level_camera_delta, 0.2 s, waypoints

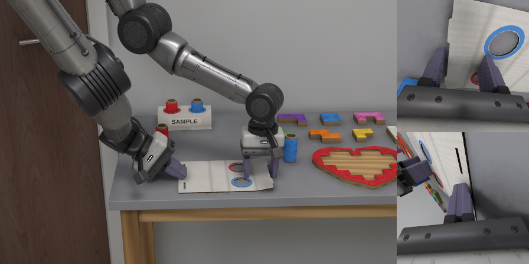R -51 670 1208, 80 61 2, -61 80 -2, 0. L 137 669 1213, -3 100 0, -100 -3 -3, 54. Base. Camera 685, -1 42 91, 100 1 0

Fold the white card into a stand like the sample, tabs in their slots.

R500507499500500501501 L500500501500500500500 B500500500
